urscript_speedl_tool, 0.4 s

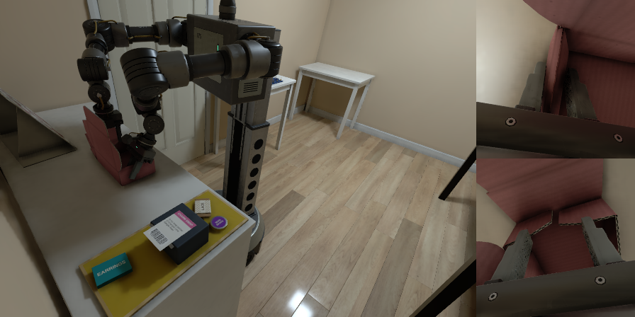R -481 535 865, 0 100 -1, 75 1 67, 59. L -349 573 708, -39 84 -38, -71 -1 71, 24. Base. Camera 1407, 5 55 83, 100 -9 0

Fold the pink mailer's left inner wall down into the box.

speedl(in_tool([0.000, 0.000, 0.000, 0.00, 0.00, 0.00]), a=5) # right
rq_move(117) # right
speedl(in_tool([-0.005, -0.001, 0.009, 0.00, 0.00, 0.00]), a=5) # left
rq_move(237) # left
set_base([0.000, 0.000, 0.000])
